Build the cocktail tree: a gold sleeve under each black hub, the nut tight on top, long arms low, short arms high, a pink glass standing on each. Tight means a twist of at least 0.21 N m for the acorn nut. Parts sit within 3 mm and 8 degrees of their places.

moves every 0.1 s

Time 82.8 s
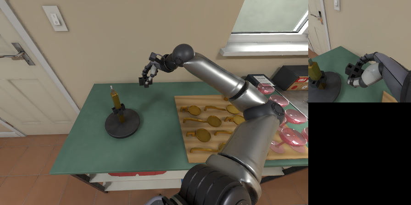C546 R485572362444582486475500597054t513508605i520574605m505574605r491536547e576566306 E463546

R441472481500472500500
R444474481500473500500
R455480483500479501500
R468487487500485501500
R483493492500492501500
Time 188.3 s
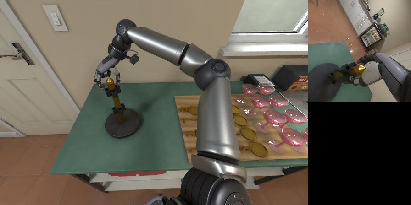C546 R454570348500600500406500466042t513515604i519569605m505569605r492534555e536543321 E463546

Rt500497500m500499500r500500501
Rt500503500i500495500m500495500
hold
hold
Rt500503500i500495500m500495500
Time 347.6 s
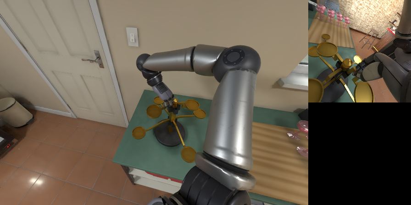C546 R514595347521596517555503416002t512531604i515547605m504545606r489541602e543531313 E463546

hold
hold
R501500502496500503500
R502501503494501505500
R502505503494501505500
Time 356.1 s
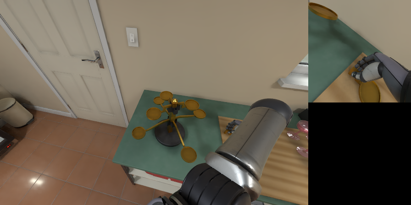C546 R610657348466594504509499600008t513529605i518551605m503548606r490551602e578563304 E463546

Rt500505499i500495500m500494499r500495500
Rt500500499i500495500m500499499r500495500
Rt500503499i500499500m500498499r500494500
Rt501514496i500495498m501495498
Rt502526490i499490495m501492497
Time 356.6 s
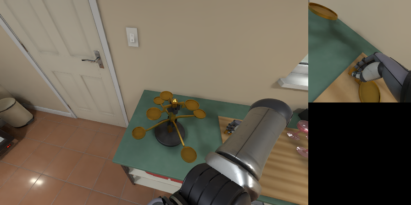C546 R610657348466594504509499600004t513530605i518548605m503546606r489543603e578563304 E463546

Rt504531485i499485493m501490495r501495498
Rt503529485r501494497
Rt503529485i499484493m501489495
Rt502529485
Rm500490495r501496498
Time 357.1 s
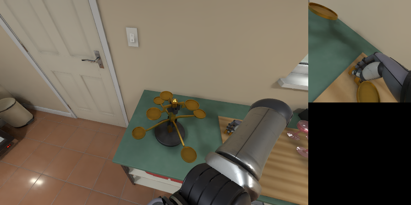C546 R610657348466594504509499600001t515532605i516548605m505545606r490541601e578563304 E463546

hold
Rt500528485i500483492r500499499
R499496500
R499483500
R499467500t499530485i493487494m501492496
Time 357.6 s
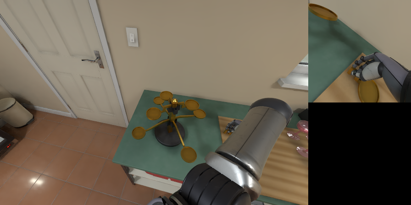C546 R610655348466594503509500600002t515530605i524545604m503544606r489543602e577562304 E463546

R498459500
R498461500
R498473500i497485493m501490495r501496498
hold
hold
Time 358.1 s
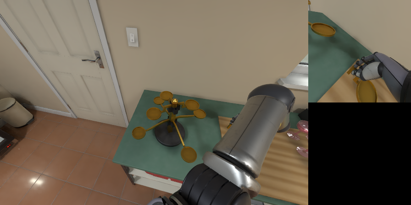C546 R610642348466594504509499600002t515532605i522547605m503545606r489542602e572552307 E463546

hold
Rt499529485i493484492m501489494
R499499499
Re504499495
Re507497491
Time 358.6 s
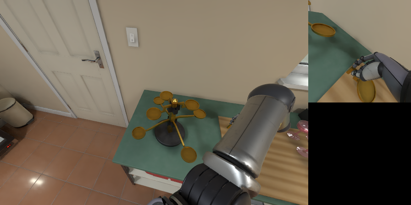C546 R610642348466594504509499600002t515530605i525545604m501545606r489542602e573552306 E463546

Re509496489
Ri492485492m503488493e509496489
Re509497489
hold
hold
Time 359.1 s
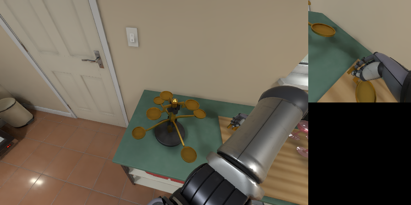C546 R609642348466594504509499600001t514531605i518547605m501543605r489541601e576550302 E463546

Ri498484493r501498499
hold
hold
R497486491t499530485i496483491e492489503
R495475482e484479506
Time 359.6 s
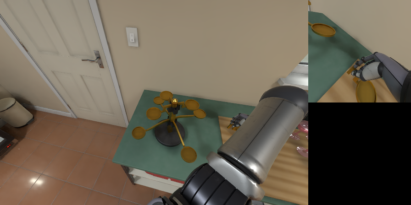C546 R609641347466594504509499600001t515531605i520547605m501543605r490541601e576549301 E463546

R493468476e479475508
R492470478t499530484i500485493r500499500e480480508
R495480485e487489506
hold
hold
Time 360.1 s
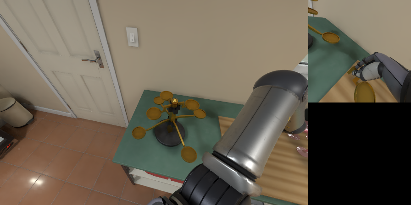C546 R608630340466594504509499600001t514532604i516548605m501543605r490541601e569541304 E463546

hold
hold
hold
R496487490e491494504
R494475482t498529485m503489493r501498499e482490509
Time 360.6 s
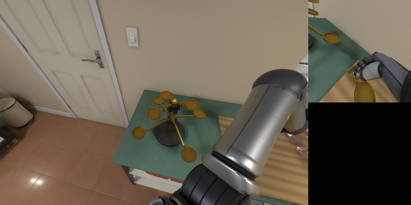C546 R607628338466594504509499600001t514532604i516548605m501543605r490541601e568541305 E463546

R493467477e477488511
R493470479m502490494e481490508
R495480486t497529485m499493497r500499500e489493503
R498490493
Rm499491496
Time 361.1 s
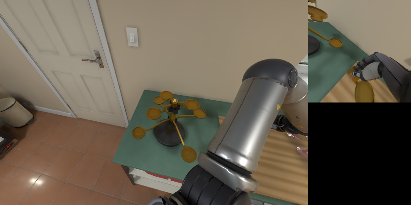C546 R605619331466594504509499600002t513532604i517548605m505545606r490543603e561536307 E463546

Rm500490494r500496498
hold
R498497498
R497487490
R495476482m498491496r501495498
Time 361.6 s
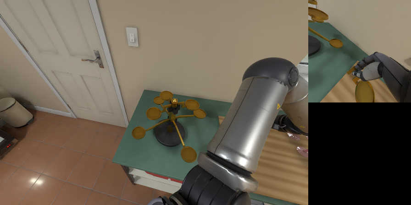C546 R605616329466594504509499600002t512532604i517547605m506545606r489543602e560535307 E463546

R493470477
R493471478
R495480485t500529485m501489494
hold
hold
